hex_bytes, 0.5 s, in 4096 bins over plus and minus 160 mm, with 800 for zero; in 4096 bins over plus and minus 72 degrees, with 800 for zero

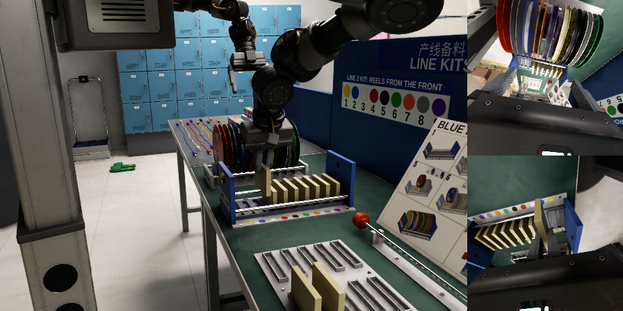R 59 270 819, -8 94 33, -97 0 -25, 10. L 58 121 1206, 12 87 -48, 97 0 25, 110. Base. Camera 413, -1 28 96, 100 3 0

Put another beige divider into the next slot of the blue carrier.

57774BB4B800800800FFA800800800800800800000800800800
